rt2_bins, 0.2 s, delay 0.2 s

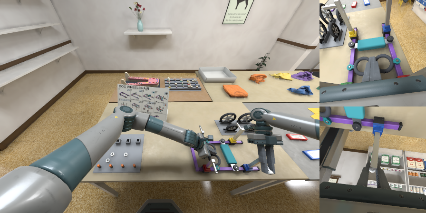R 299 -512 149, -79 3 -61, -4 -100 0, 20. L 430 -342 44, 1 -74 -67, -100 -1 0, 0. Base. Head 0 43. Camera 137 -3 710, 73 0 -68, 0 -100 0

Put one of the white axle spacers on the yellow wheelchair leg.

0 140 128 128 128 128 128 254 128 128 128 128 128 128 255 128 128 128 128 128
